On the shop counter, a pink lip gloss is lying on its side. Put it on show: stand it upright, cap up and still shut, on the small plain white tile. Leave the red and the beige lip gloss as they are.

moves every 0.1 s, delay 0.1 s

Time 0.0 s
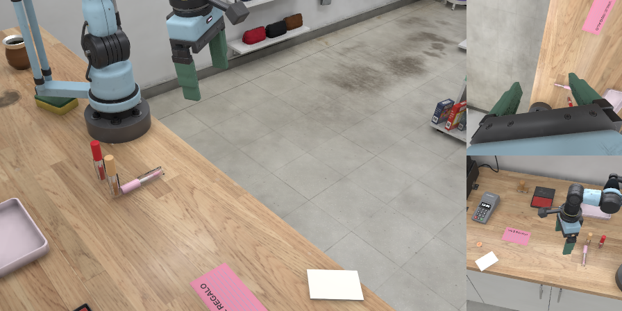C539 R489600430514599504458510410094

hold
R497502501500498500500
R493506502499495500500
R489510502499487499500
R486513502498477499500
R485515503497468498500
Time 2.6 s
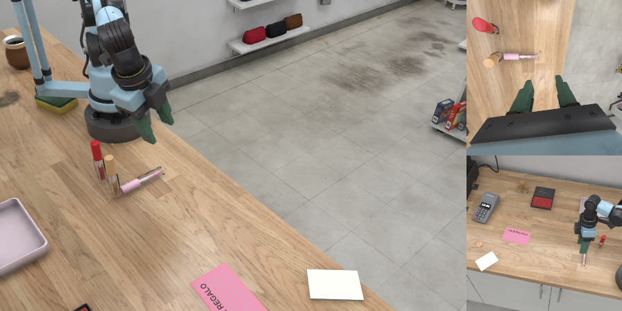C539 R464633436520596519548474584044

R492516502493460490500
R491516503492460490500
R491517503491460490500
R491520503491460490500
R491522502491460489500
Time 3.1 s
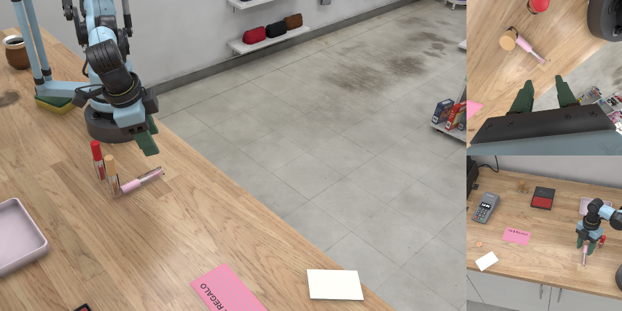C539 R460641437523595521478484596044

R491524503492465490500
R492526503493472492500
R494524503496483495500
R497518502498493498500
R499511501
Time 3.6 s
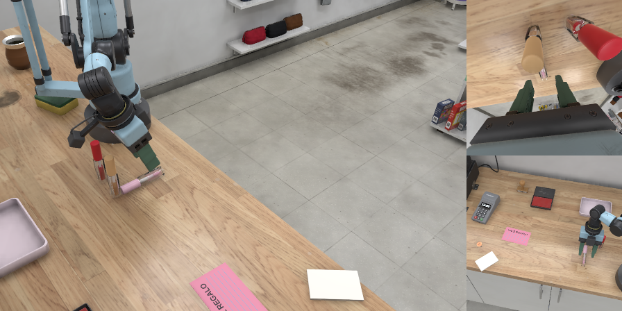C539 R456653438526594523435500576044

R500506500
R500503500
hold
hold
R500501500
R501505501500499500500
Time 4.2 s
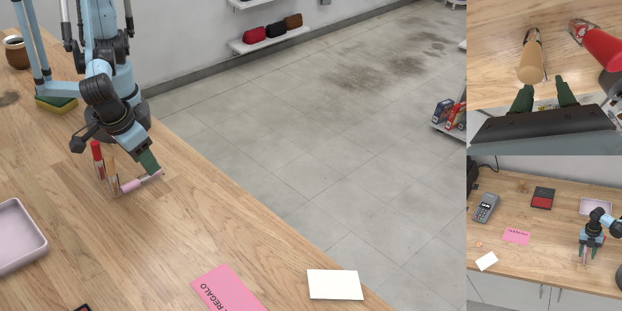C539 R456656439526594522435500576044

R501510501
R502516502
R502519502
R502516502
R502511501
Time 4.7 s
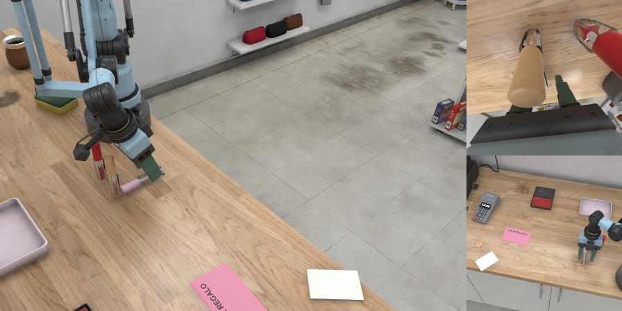C539 R457662439526594523434500575044

R501506501
hold
hold
R500500500500500500460
R500500500500500500460
R500500500500500500460
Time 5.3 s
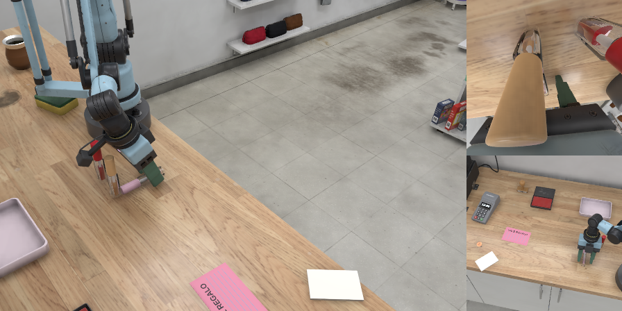C539 R457665440526594522434500575044

hold
R500500500500500500471
hold
hold
hold
R501496499
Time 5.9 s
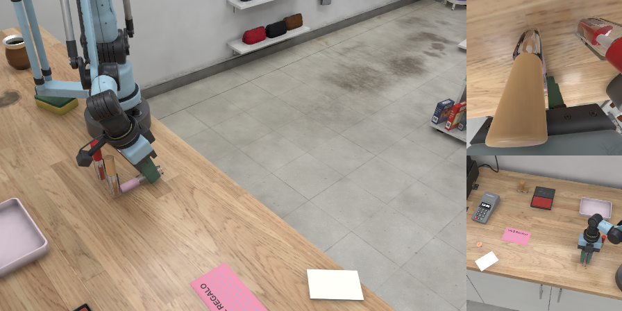C539 R457665440526594523434500575018

R502492498
R505489496499498500500
R508488494497495500500
R515486489494491500500
R521486483490487500500
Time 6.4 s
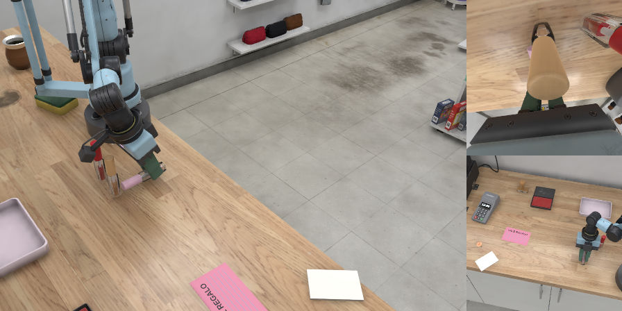C539 R460660438525595521431502572018

R530486475483482500500
R538487468478478499500
R544488464475476499500
R547490461472476498500
R548492461471477497500
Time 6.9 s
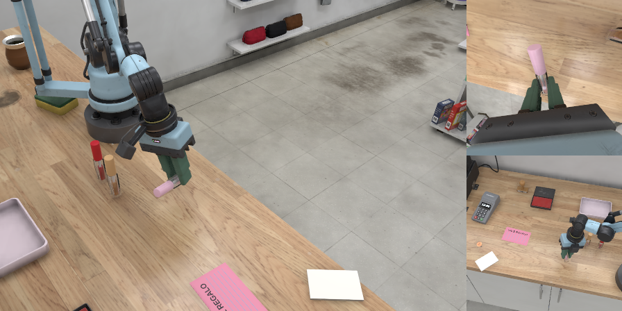C539 R477653423521598497411521540018

R549493460470477497500
R550493460469477497500
R551494460469478497500
R552495460468479497500
R553495459468480498500
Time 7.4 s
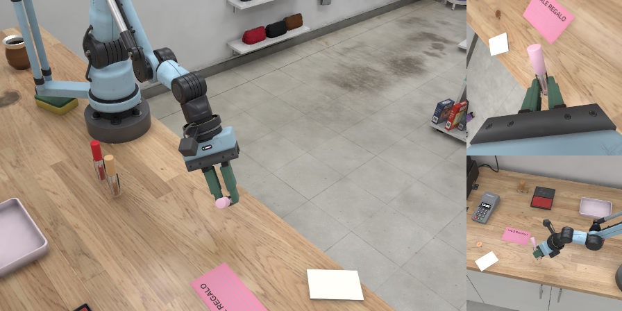C539 R505650402536582456407532483018

R553496459467481498500
R554497459467482498500
R555499459467484498500
R554501461468485499500
R547504466473488500500
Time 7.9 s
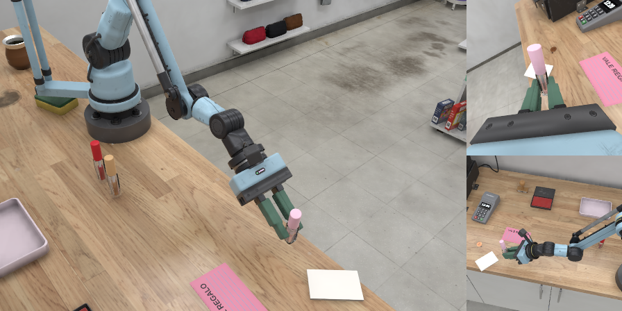C539 R530648384553553434417516446018

R539507472479491500500
R528509480487495500500
R517510486494497499500
R508508492498499500500
R503506496
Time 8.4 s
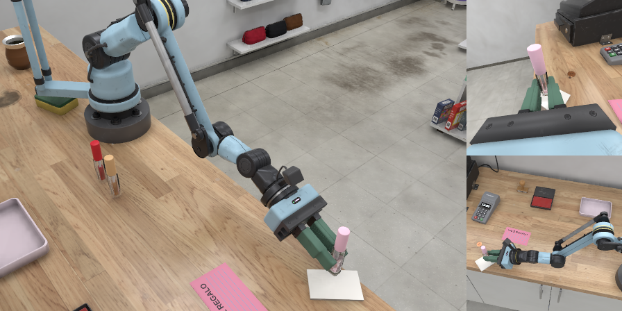C539 R545652373562534429425501434018

hold
hold
hold
R499506500
R499511500
R500513500
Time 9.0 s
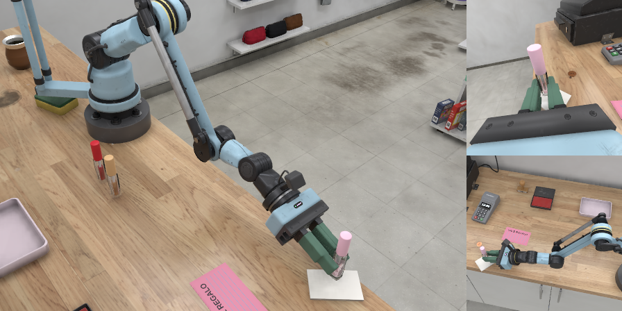C539 R546654372561534429424500435018

R500511500
R500508500
R500506500
hold
hold
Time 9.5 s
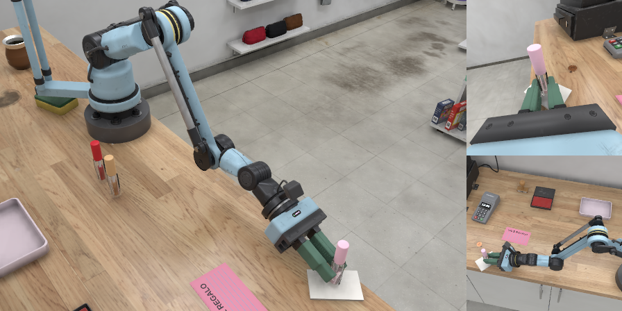C539 R546658372561534429424500435018

R500502500500500500526
hold
hold
hold
hold
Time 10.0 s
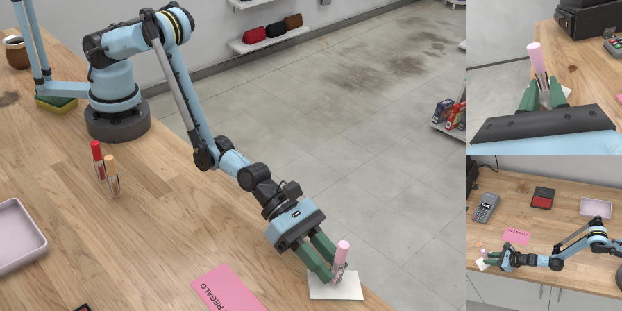C539 R546659372562534429424500435039

hold
hold
R496495504
R492489509
R485480518
R480473524
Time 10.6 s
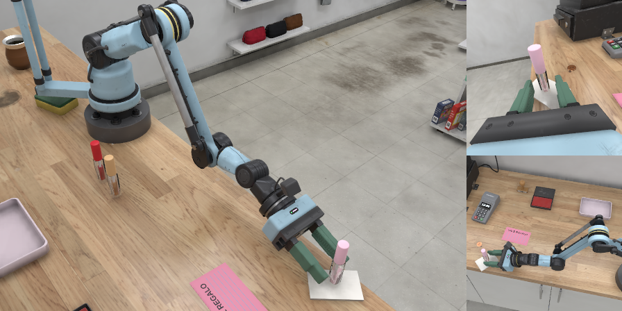C539 R544657374562534429424500435044

R476468527
R478470526
R483477520
R489485513
R495493506
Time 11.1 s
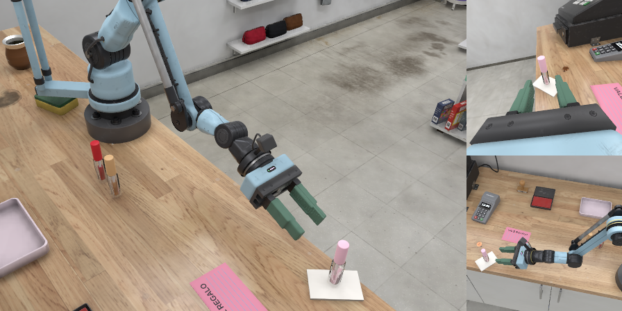C539 R534643386562534429424500435044

hold
hold
hold
hold
hold
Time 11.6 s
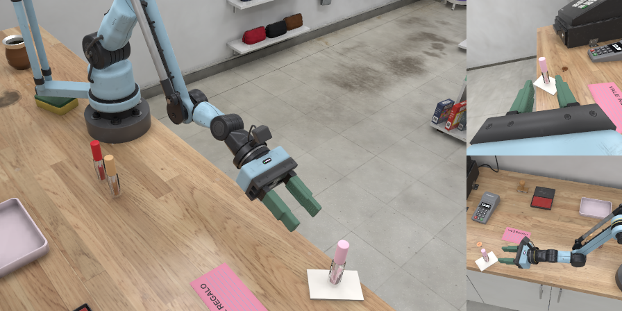C539 R533642387562534429424500435044

hold
hold
hold
hold
hold
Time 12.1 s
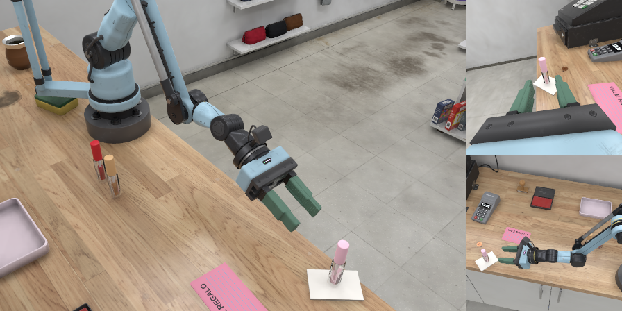C539 R533642387562534429424500435044

done
